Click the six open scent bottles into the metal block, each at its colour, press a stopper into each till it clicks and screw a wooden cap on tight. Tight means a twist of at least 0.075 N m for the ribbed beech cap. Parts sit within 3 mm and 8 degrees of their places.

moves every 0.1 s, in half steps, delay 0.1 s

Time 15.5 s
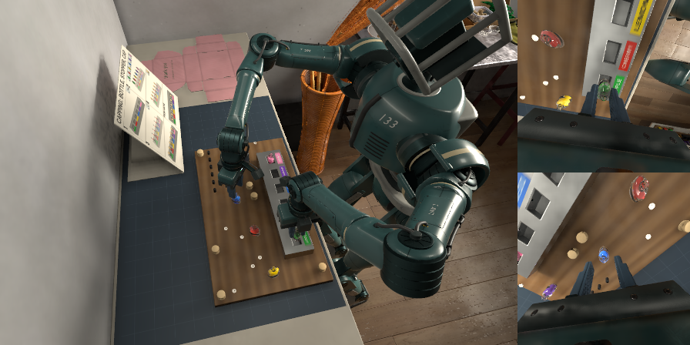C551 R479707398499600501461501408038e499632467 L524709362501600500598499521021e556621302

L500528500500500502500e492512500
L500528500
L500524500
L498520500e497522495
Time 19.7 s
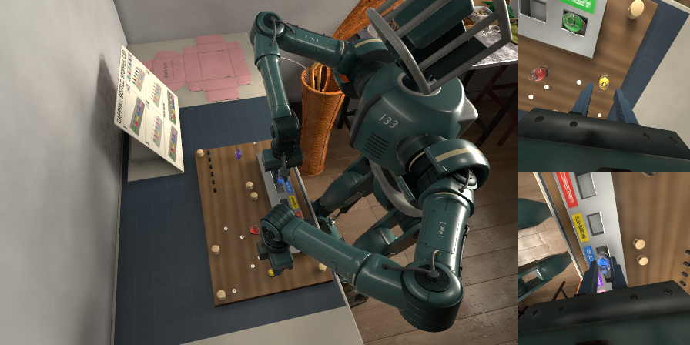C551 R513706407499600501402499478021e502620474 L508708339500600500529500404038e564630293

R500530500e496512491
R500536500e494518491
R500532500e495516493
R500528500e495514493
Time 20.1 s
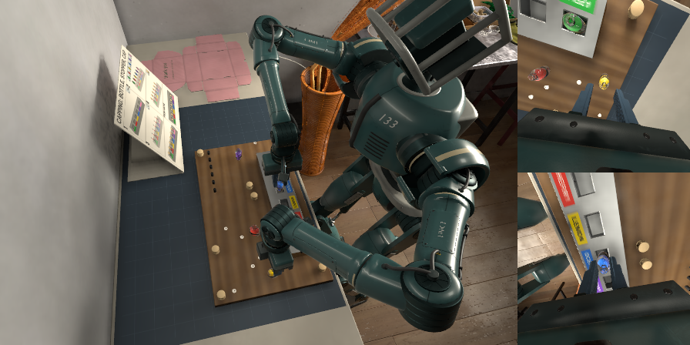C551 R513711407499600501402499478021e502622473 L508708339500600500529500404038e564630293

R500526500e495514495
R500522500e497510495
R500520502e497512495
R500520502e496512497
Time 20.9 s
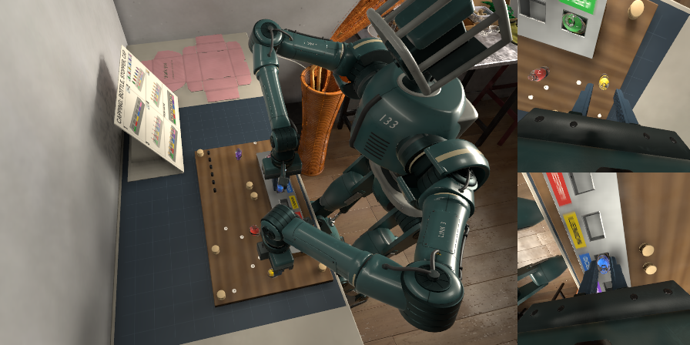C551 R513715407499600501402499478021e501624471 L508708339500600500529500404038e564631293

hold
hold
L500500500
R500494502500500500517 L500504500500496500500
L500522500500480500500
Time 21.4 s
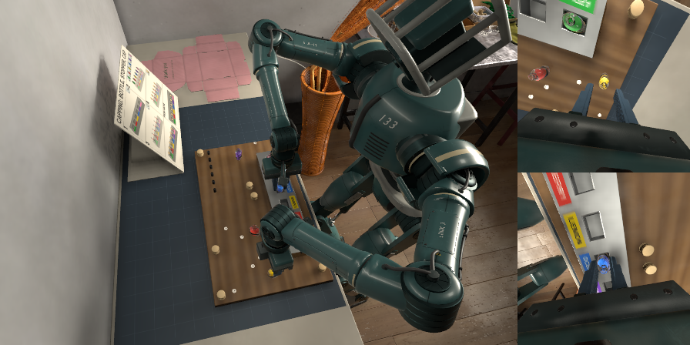C551 R513715407499600501402499478021e501624472 L508708339500600500530500404038e564630293

L500540500500464500500
L498544500500470500500e487510505
L498538500
L500526500
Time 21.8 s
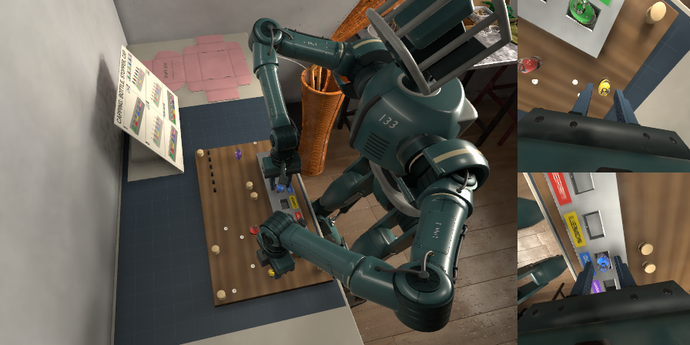C551 R513714407499600501402499478038e501624472 L508715339500600500547500412038e562632294

L502516500500500500462
R500488500 L500508500
R498472502 L500504500
R487458512
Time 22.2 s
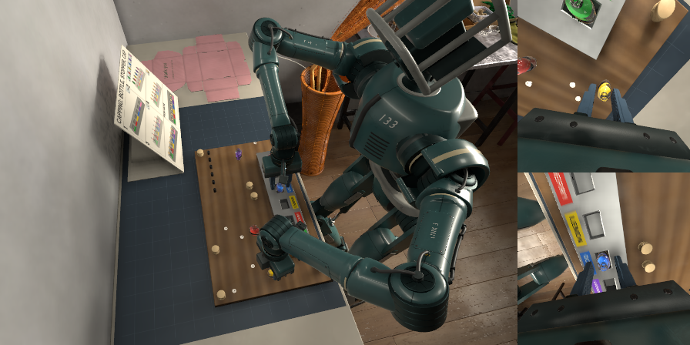C551 R513713407499600501402499478038e501624472 L508718339500600500547500412024e561634294

R476454528500502500500
R455468552500504498500
R436486575500506498500
R421502588500506500500e517506589
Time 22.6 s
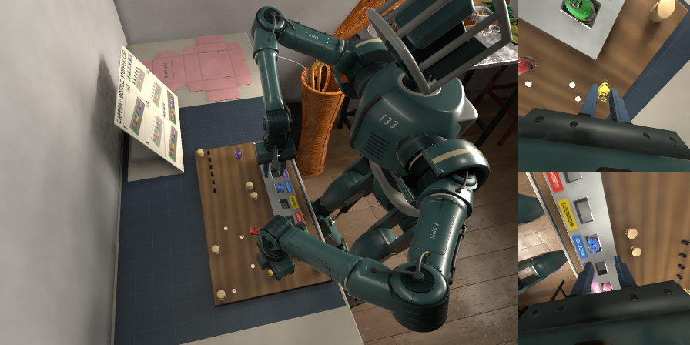C551 R506705415500600501402500480038e503620481 L508718339500600501547500412021e561634294

R418508592500506500500
R418508592502506500500 L501490504500496500500
R420510592502506500500 L503478515500490500500
R428508583500506502500 L507460538500474500500
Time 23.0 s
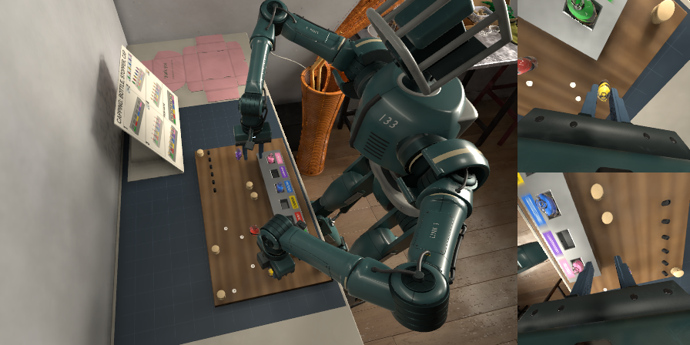C551 R492706431500600501401500484038e507623499 L508718339500600501548500412021e561634294

R441506568500506502500 L510450563500458500500
R461504543 L516454585500442500500
R480504520e503498505 L519468600500430498500e452468545
R493502507 L519484608500424498500e442470556
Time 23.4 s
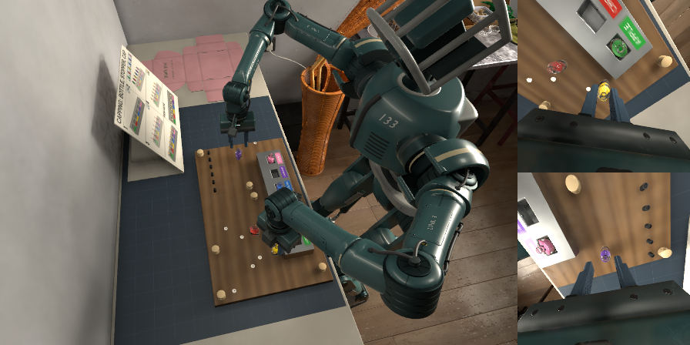C551 R479707446500600500401500488038e511626509 L511708353500600500575500433021e558629297

L520492612500420500500e438476565
L522496615500418500500e439480569
L520496612502420500500e441482578
L519496600502430500500
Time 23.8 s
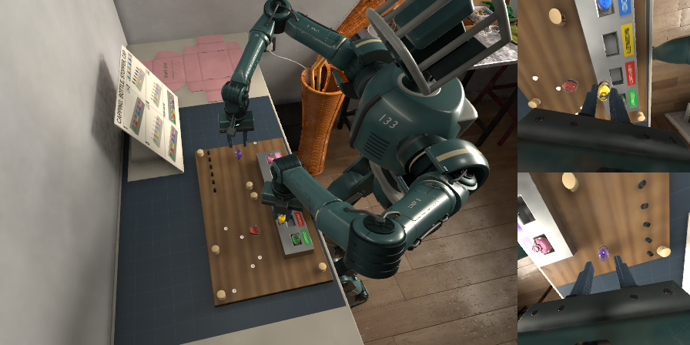C551 R479708447500600501401500488038e511626509 L515706377501600500599499484021e545623311

L514498582502442502500
L510498553500462500500
L505498526500480500500
hold
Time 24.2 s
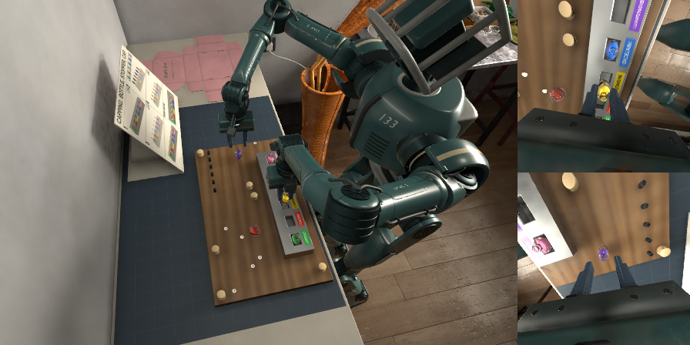C551 R479708447500600501401500488038e511626509 L518706391501600500598499518021e536621324

L500500502502498500500
hold
hold
hold
L500516500
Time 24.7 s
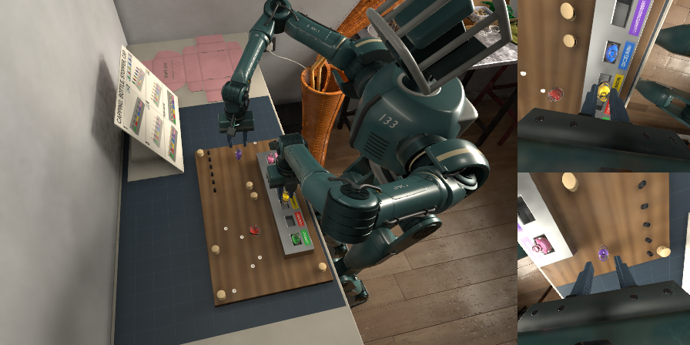C551 R479708447500600501401500488038e511626509 L518706392501600501598499521021e536621325

L500532500
L502538500
L500532498
L500528498
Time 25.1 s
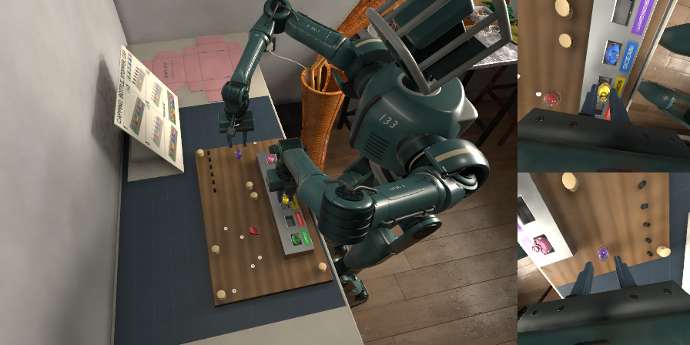C551 R479708447500600501401500488038e511626509 L518711392501600501598499521021e535624325

L500526500
L500524500
L500520500
L500520500
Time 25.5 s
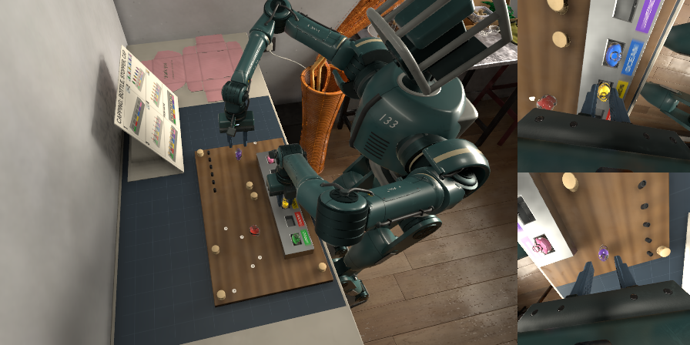C551 R479707447499600501401500488038e511626509 L518715392501600500598499521021e534626326

hold
L500508500
L500498500
L500496500
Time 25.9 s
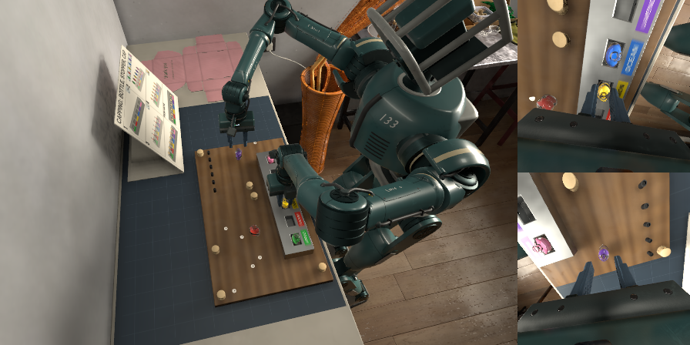C551 R479708447500600501401500488038e511626509 L518715392501600501598499521021e534626326

hold
hold
hold
R502520500500528500500 L500496500500500500517
R504540499500550500500 Le501490504
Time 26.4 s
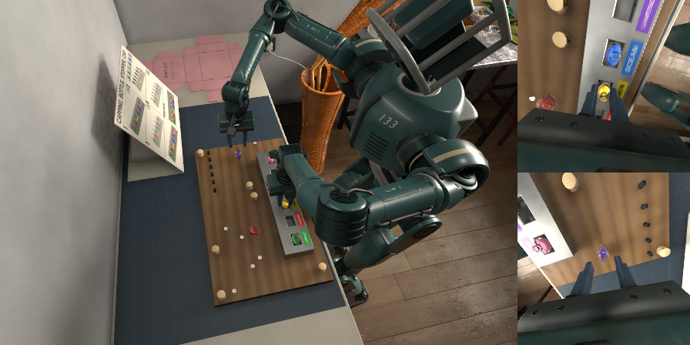C551 R479708447500600501401500488038e511626509 L518715392501600501598499521021e534626326

R504548499500540498500
R500538498e491524494
R498526500e494526501
R500516500500500500462e497520504 L500498500
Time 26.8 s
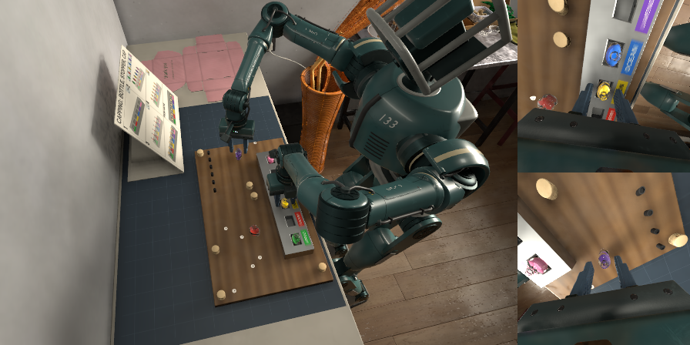C551 R479716446500600501401500512038e509629507 L518715392501600501598499521038e534625326

R500508500e499512504 L500488500
R500506500 L498474500500498500500
L495454495500494500500
L488446487500484500500
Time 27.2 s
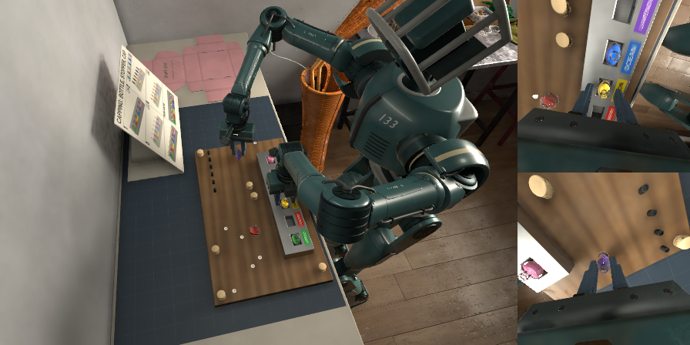C551 R479718446500600501401500512021e509632508 L518712392501600501598499522038e534623326

L469456471500462500500
L448478453500440498500
L431502435500420498500
R502500500 L425518428500410500500
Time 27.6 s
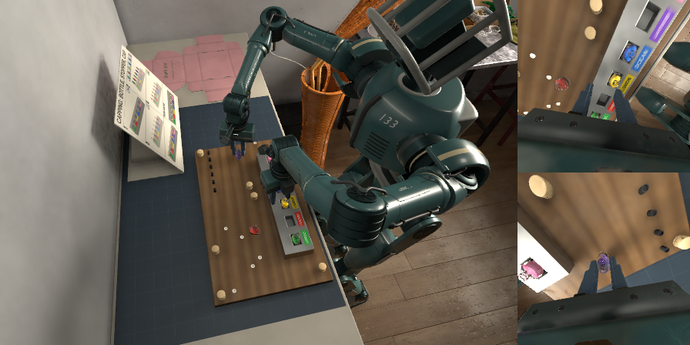C551 R479718446500600501401500512021e509632508 L512703386501600501589499545038e538620321

R505492497500498502500 L430522433498414500500e505510487
R512480490500496500500 L442518443498430500500e501508494
R529464475500490500500 L462512464500456502500e500504498
R548456463500484500500 L481506482500478502500
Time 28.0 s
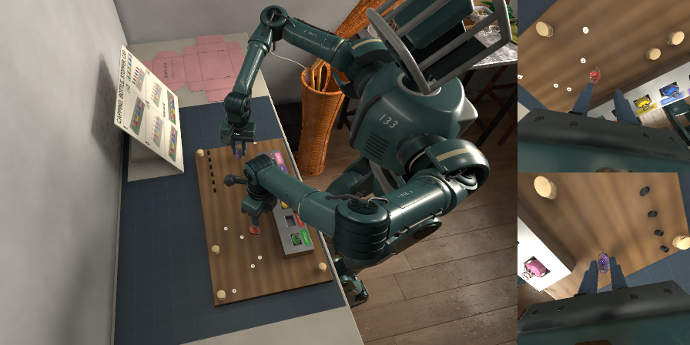C551 R480716446500600501401500511021e509631508 L497707373501600501548499587038e540622318

R565458450500480500500 L493502494500492502500
R575466442500478500500
R580478437500476498500 L500500500500500500500
R582486437500474498500
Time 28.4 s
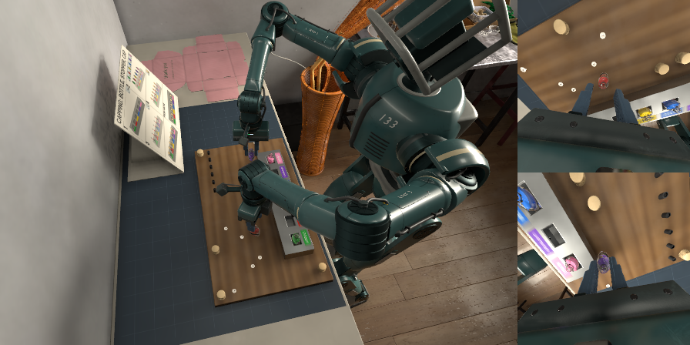C551 R492708436499600501400499498021e508627504 L495708370501600501539499592038e540623318

R573492443500476500500e484482446
R560494455500482500500
R538496471498488500500
R519498486
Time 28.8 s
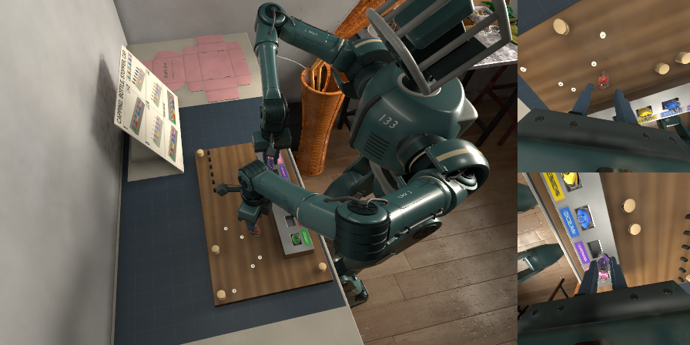C551 R507706424499600501402499481021e505623493 L495708370501600501539499592038e540623318

R505500495
R502500498
hold
hold
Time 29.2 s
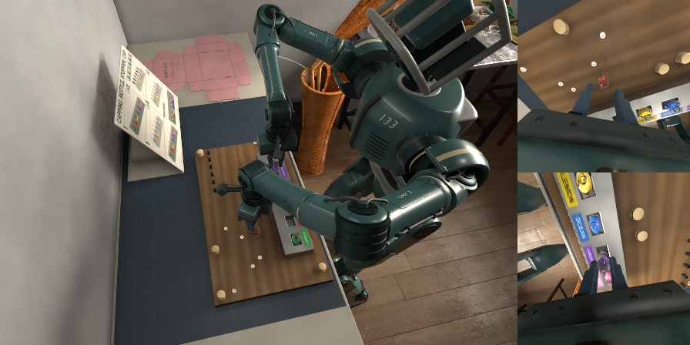C551 R510706422499600500402499479021e504623492 L495708370501600501539499592038e540623318

hold
R500516500
R500532498
R500538498
R500532500500498500500
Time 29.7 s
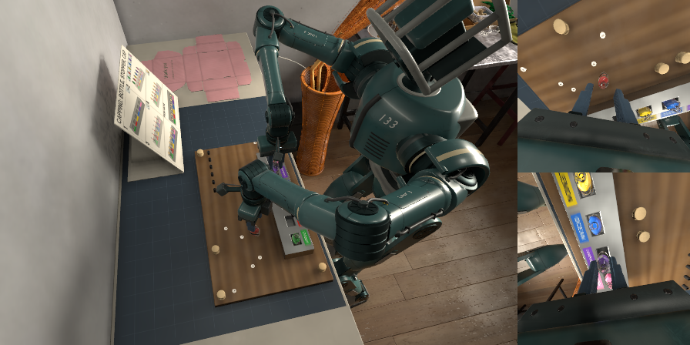C551 R510709422499600501402500479021e504625491 L495708370501600501539499592038e540623318

R500528502
R500526500500500500500
R500524498
R500520500
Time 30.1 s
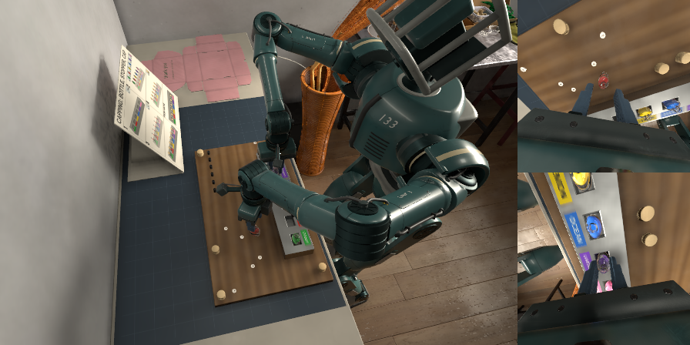C551 R510714422499600501402500478021e502628489 L495708370501600501539499592038e540623318

R500520500
R500518500
R500508500
R500498500
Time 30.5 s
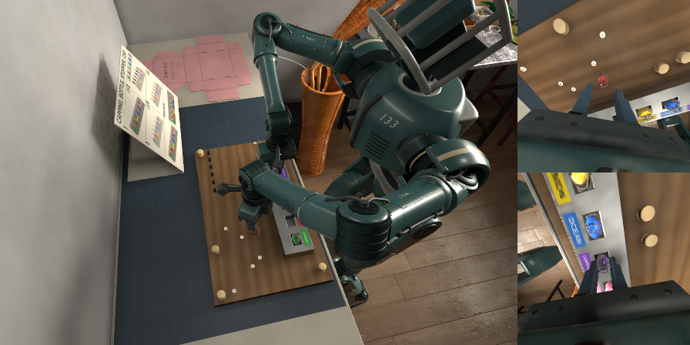C551 R510715422499600501402499478021e502628489 L495708370501600501539499592038e540623318

R500496500
hold
hold
hold
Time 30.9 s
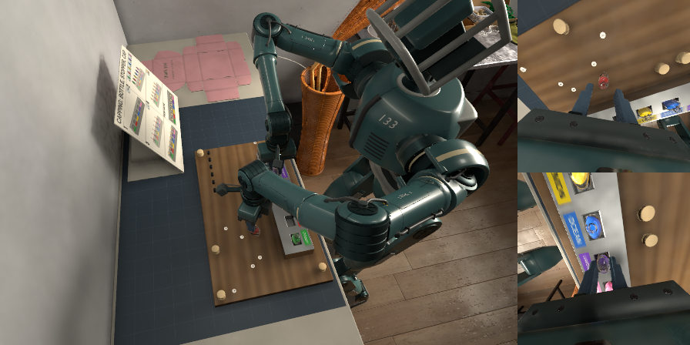C551 R510715422499600501402499478021e502628490 L495708370501600501539499592038e540623317

R500496498500500498517 L500522498500492500500
L500542498500486500500
R500498500 L500548498
R500500500500500500500 L498538500500496500500
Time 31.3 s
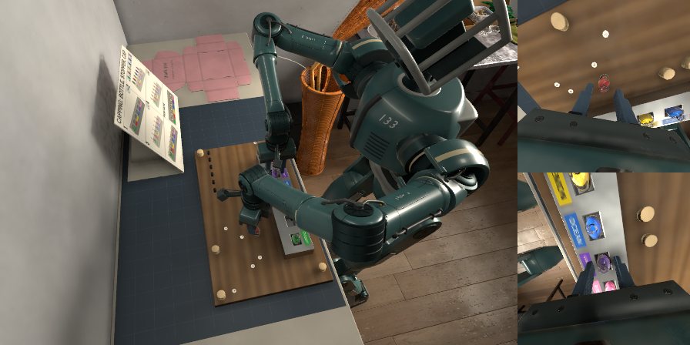C551 R510714422500600501402500478035e502628489 L495712370501600501534499594038e539624318

L500526500
R500498500 L500516500500500500462
R500488500e504484503 L500508500
R500476502500498500486 L500504500
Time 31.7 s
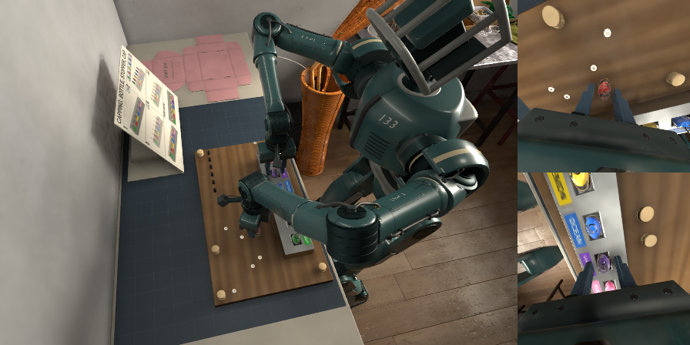C551 R510714422500600501402500478038e502628489 L495718370501600501533499594029e537628318

R496460511500490500500
R491452525500478500500
R480464549500454500500
R469486573500430500500
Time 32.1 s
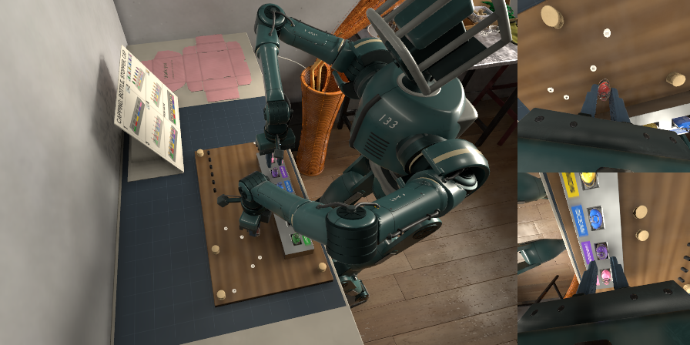C551 R509706425500600500406500467024e505624494 L495718370501600501533499594021e537628319

R461506592500414500500e537518589
R459520600502406500500e543526592 L502500500
R457526602502402500500e548526587 L506490501500506500500
R459526600502404500500 L516478503500516500500
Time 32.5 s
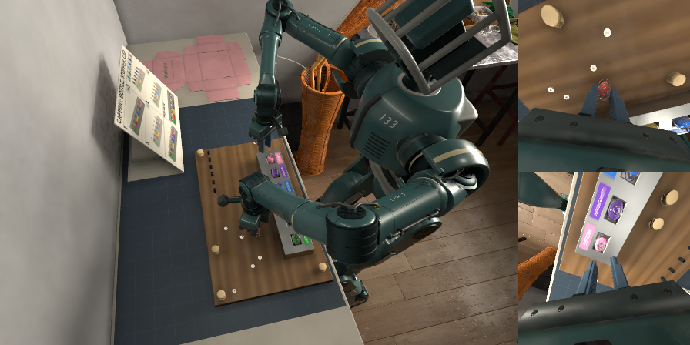C551 R501707444500600501442501419024e512627512 L495718370501600501533499594021e537628318

R464522589500414500500 L535460509500540500500
R471520574500428500500 L556450515500564500500
R480512547502454500500 L575454521500586500500
R489506522502476500500 L587466524500596500500e524474482
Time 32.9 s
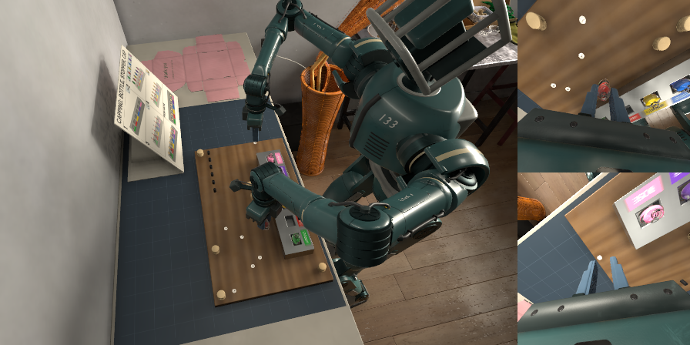C551 R494712460500600500490500400024e522633526 L502711372501600500557499582021e541624316

R494502507 L582480519500590500500
L568490516500576498500
L543496511500550498500
L521498506500526498500
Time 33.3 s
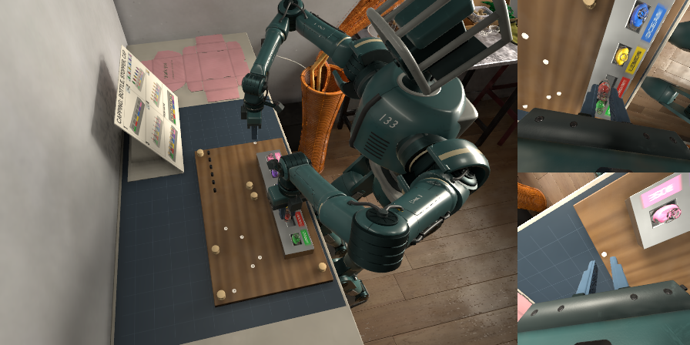C551 R493712463500600501501501400024e523634527 L518706376500600501595500533021e545620312

L508500502
hold
hold
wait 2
L500516502
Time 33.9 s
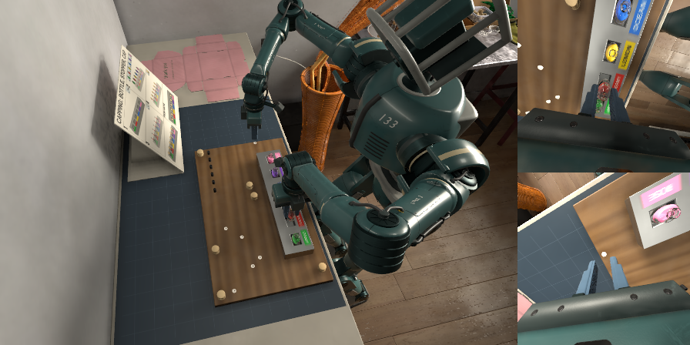C551 R493712463500600501501501400024e523634527 L521706376501600501598499522021e545620312

L500530502
R500500500 L502534500
L500530500
L500528500
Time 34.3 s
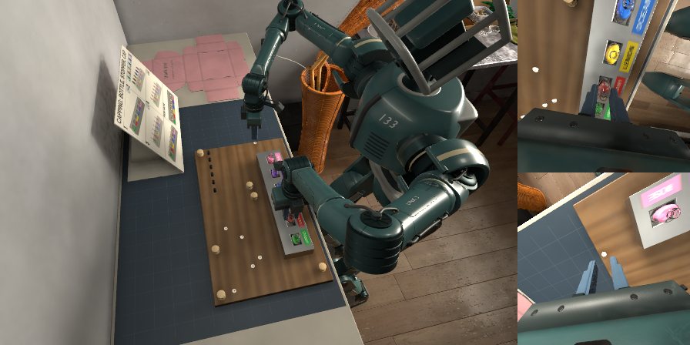C551 R493712463500600501501501400024e523634527 L521711377501600501598499522021e544623312

L500528500
L500524500e492506509
L500520500
L500520502500500500500
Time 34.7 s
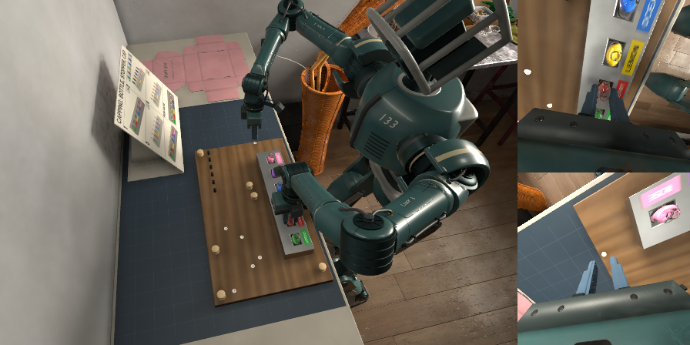C551 R493712463500600501501501400024e523634527 L521715377501600500598499522021e542625313

L500518502
L500508502
L500496502
L500494502
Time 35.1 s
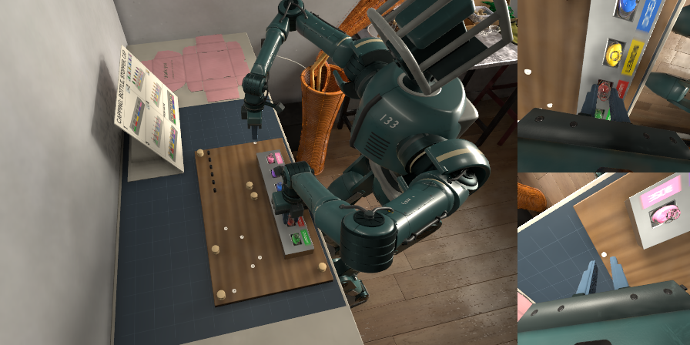C551 R493712463500600501501501400024e523634527 L521715377501600500598499522021e542624313

hold
hold
hold
R502520500500498500500 L500494502500500500517
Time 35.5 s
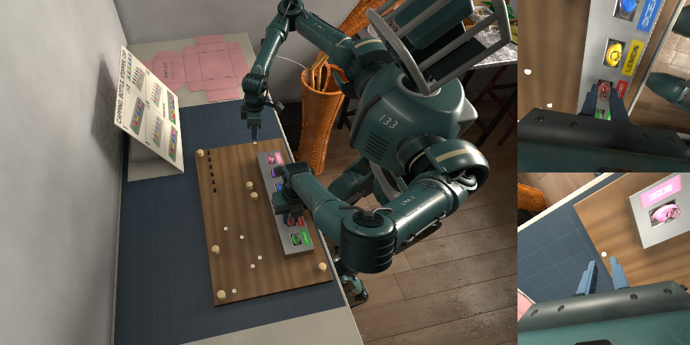C551 R493712463500600501501501400024e523634527 L521715377501600500598499522021e542624313

R502540498
R502546498e491526496
R500540500
R500528502
